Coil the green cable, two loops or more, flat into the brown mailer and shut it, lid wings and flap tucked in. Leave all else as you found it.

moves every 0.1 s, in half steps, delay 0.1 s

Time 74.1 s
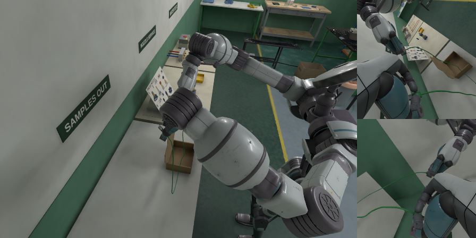C541 R504633432460591508481500402000t524544634i528567635m509556578e590627535 L494633383460591508481500402001t525457634i527428634m509444579e595634313

R500500500
hold
L501500498
R502500501
hold
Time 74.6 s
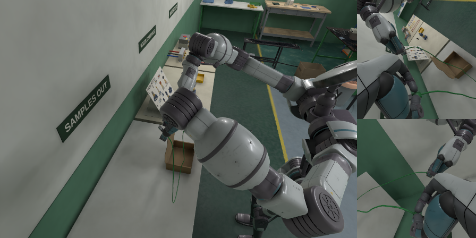C541 R504633432460591508481500402000t524544634i528567635m509556578e590627535 L494633383460591508482500402001t525457634i527428634m509444579e595634313

hold
hold
Rt501514492i501491496
hold
hold
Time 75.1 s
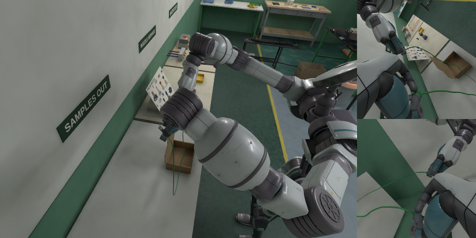C541 R504633432460591508481500402000t524544634i528567635m509556578e590627535 L494633383460591508482500402001t525457634i527428634m509444579e595634313

hold
hold
hold
hold
hold
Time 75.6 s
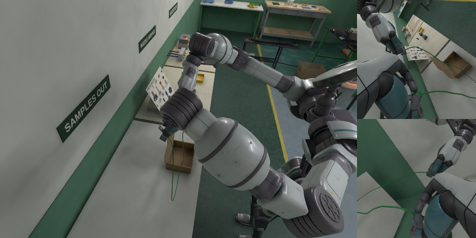C541 R504633432460591508481500402000t524545634i528567635m509556578e590627535 L494633383460591508482500402001t525457634i527428634m509444579e595634313

hold
hold
hold
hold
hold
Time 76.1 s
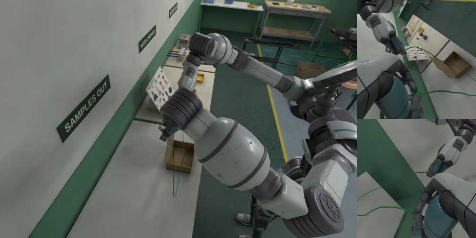C541 R504633432460591508481500402000t524545634i528567635m509556578e590627535 L494633383460591508482500402001t525457634i527428634m509444579e595634313

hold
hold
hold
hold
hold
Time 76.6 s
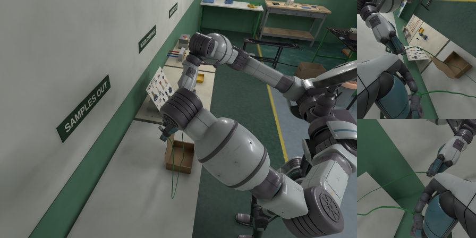C541 R504633432460591508481500402000t524545634i528567635m509556578e590627535 L494633383460591508482500402001t525457634i527428634m509444579e595634313

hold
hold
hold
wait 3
R499500502 L501500503
R500500507 L500500507
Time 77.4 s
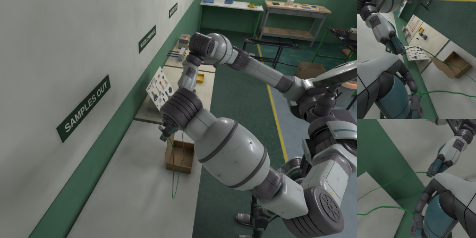C541 R504633432460591508481500402000t524545634i528567635m509556578e590627535 L494633383460591508482500402001t525457634i527428634m509444579e595634313

R501500513 L500500514
R501500523 L502500526
R502500533 L502500536
R500500546 L502500550e492492512
R501500556 L503500563e490490515
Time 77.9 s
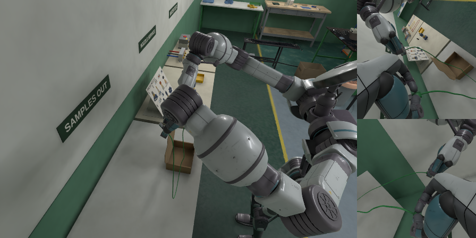C541 R504633437460591508481500402000t524545634i528567635m509556578e591628538 L495633388460591507482500402001t525457634i527428634m509444579e594634315

R501500569e518506548 L504500575e484490520
R505500578e522508553 L505500585e479492527
R505498588e525512559 L505500595e476488532
R503502594e527516560 L507502604e474486538
R503504599e527518560 L506504608e471486543
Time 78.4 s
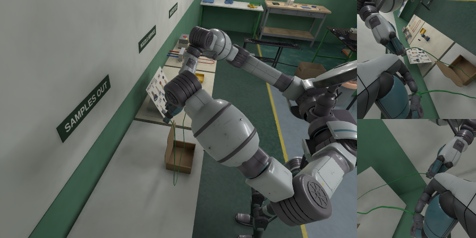C541 R505633455460591508481500402000t524545634i528567635m509556578e596630552 L496633408460591507482500402001t525457634i527428634m509444579e589631321

R503502602e530516559 L507500611502502501500e470484547
R502504600e530516555 L505502610e469486552
R502500596e531514550 L506500608e471484553
R504498590e528512544 L507500599e474484552
R505504581501500498500e525512539 L505504588e476488549
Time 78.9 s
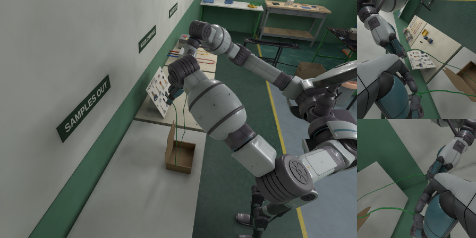C541 R506634480460591507481500402000t524545634i528567635m509556578e604635568 L498634435460591508481500402001t525457634i528428634m509444579e581627335

R503502567e522508532 L504502575
R502500557 L505500564
R500500546 L503500548
R501498534 L501500537
R501500523 L500500524
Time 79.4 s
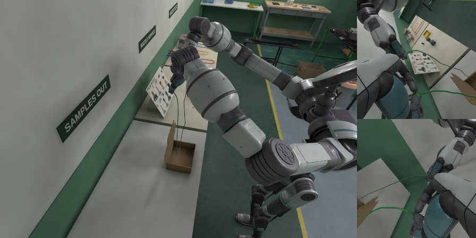C541 R507634499460591508481500402000t524545634i528567635m509556578e610638576 L499634457460591508481500402001t525457634i527427634m509444579e576624347

R501500516 L500500517
L502500508
R501500503
L500500500
hold
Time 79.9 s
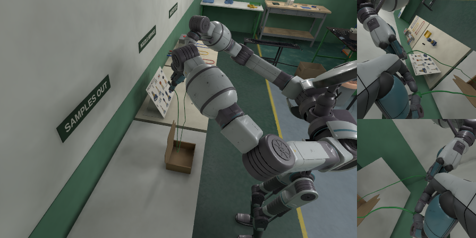C541 R508634504460591508481500402000t524545634i528567635m509556578e611639577 L499634462460591508481500402001t525457634i528428634m509444579e574624349

hold
hold
hold
hold
R492504502500504500500 L494508501498496499500
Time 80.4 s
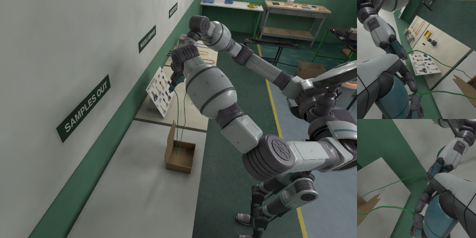C541 R508634504460591508481500402000t524545634i528567635m509556578e611639577 L499634462460591508481501402001t525457634i528428634m509444579e574624350

R486506503499512497500 L487516501498492499500
R477512506497520493500 L476530503499488497500e497502505
R469514506498528492500 L469540503499482494500e497500508
R467520506497534491500t501514491i501492497 L467550506500476493500e494504508
R467522506497540491500e497486491 L468552507500472493500e494504508
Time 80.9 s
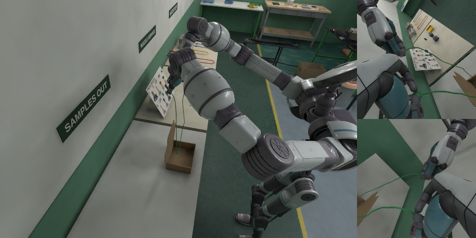C541 R503637505466593512468500405000t524545634i528567635m509556578e610638576 L495640462462592504490500401001t525457634i528428634m509444579e574624351

R472528505494542491500e497490493 L474558509500470493500e494506508
R483524500494540491500e501492496 L484550513500470493500e497500508
R495526497493536493500e503496502 L499548516501470491500e499496504
R506530492495532494500 L512546518503470492500e502492501
R520526489493530495500 L523538520503470492500
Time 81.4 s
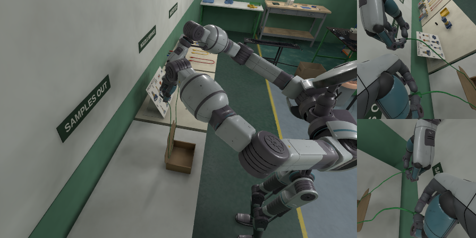C541 R498644506480597517436500423000t524545634i527568635m509556578e609635574 L490655465471595495517500402001t525457634i528428634m509444579e572624354

R529524486493526495500 L534528521503470492500
R537528489495522497500 L543530519503470492500
R540526491495520497500 L546528517505470493500
R542522495495518497500 L547522513505470493500
R543520500495516497500 L546520507505470493500e514474493
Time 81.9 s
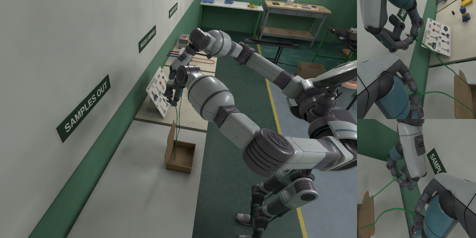C541 R506651503488598516420500441000t524545634i527568635m509556578e613637579 L499664470480597490544500410001t525457634i528427634m509444579e574620352

R540518508495514497500 L540520501506470492500e514478490
R538514519498514496500 L537518496506470492500e515478489
R535514526498514496500 L532522493506470492500e511486491
R532510534497512498500 L527520489505470493500
R530508542497512498500 L522522489506470495500
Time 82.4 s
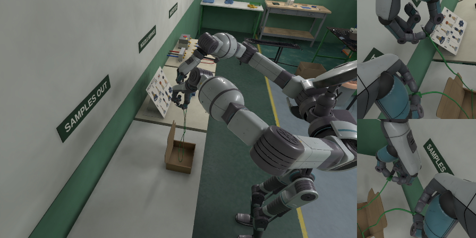C541 R517656506493599514412500453000t524545634i527568635m509556578e620638586 L510670470489599491568501426001t525457634i528428634m509444579e578615350

R529510546497512498500e538506533 L521524490507470493500
R530506552497510498500e541504535 L522524493507468493500
R529504556497508498500e544508535 L521526497506466495500e504490501
R532506560e545512533 L521532505508466496500e502490508
R530502562498504499500e548510533 L523530513508466496500e499490516
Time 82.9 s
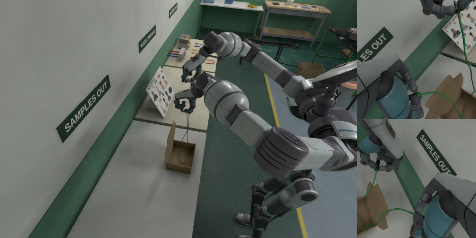C541 R525658519495599511408500462000t524545634i527568635m509556578e631641596 L517677468497600496586500450001t525457634i528428634m509444579e579614348

R532506560e546512532 L524538519504466498500e491492528
R529504556 L523540523501466498500e486490541
R526500551 L518540527500466500500e485488550
R521500543 L516538530499468502500e484488559
R517502531 L510542528499470502500e482494562
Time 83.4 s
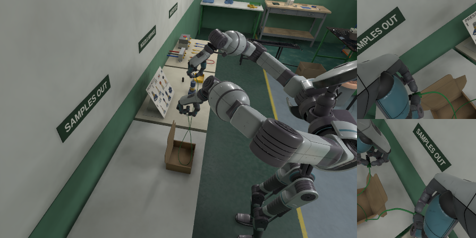C541 R533659534495599511407500463000t524545634i527568635m509556578e644644604 L522686473500600500598500479001t525457634i528427634m509444579e577611356

R511502520 L504544527500472500500
R504500508 L494542523500474500500
R499500502 L485542519498476499500
L480540515498478499500t502488493i501508496
L476540510499482502500e485514543
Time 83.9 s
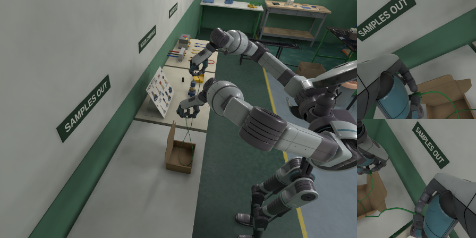C541 R536659539496599511407500463000t524545634i527568635m509556578e648645606 L522697480500600500600500505001t525457634i528427634m509444579e572613371

L473534504499484502500e489512531
L477530499500486500500e490514522
L478530493500488500500
L482524488501490503500
L487518479501492503500
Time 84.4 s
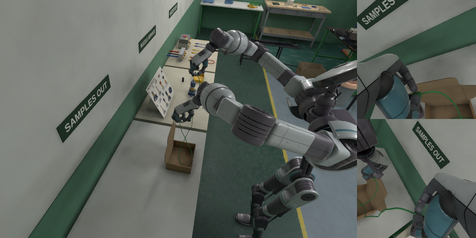C541 R536659539496599511407500463000t524545634i527568635m509556578e648645606 L516707480500600499598500520001t525456633i527427635m509444579e569617379

L495514475500492500500
L503510471500492500500
L508508467500492500500
L510508463500492500500e507496476
L513512463500490500500e506494480
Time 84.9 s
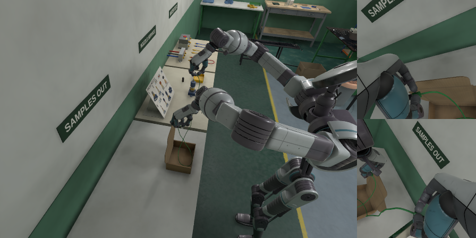C541 R536659539496599511407500463000t524545634i527568635m509556578e648645606 L515710474500600500596500528001t525456633i527427635m509444579e568619375

L514516461500484500500
L517526461498480499500
L512528465498476499500
L513538467498472499500
L514550469500466500500e491520513
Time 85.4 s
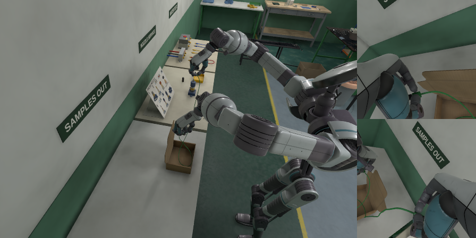C541 R536659539496599511407500463000t524545634i527568635m509556578e648645606 L519716463500600500591500542001t525456633i527427635m509444579e569620370

R500500500 L512556472499464502500e488524518
L511558476497464501500e485528521
L516568477498464499500e481538524
L515564479500466500500e484536520
L516564480500470500500e485538519
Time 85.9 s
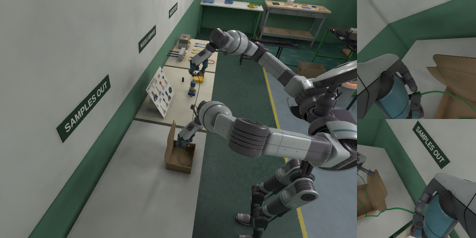C541 R536659539496599511407500463000t524545634i527568635m509556578e648645606 L522731456500600500572500569001t525456633i527427635m509444579e565627374

L523566484498474499500t502489494i502510495e486542517
L525562488498480499500e489540517
L527560492498486499500e490536515
L529560493500490500500e490536510
L527554496500494500500e492532509
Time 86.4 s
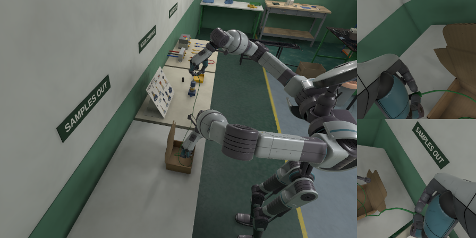C541 R536659539496599511407500463000t524545634i527568635m509556578e648644606 L528748452500600500555500583001t525456633i527427635m509444579e562638379

L523546499500496500500
L521542502500500500500e492542502
L517536507e493554493
L508528510500502500500e494542498
L500520514500504500500
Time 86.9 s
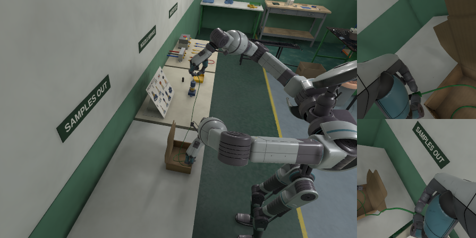C541 R536659539496599511407500463000t524545634i527568635m509556578e648645606 L534761452500600499553500585001t525456633i527427635m509444579e560649379

L496518519500504500500
L490514522
L486514524500502500500
L486518524
L485524526
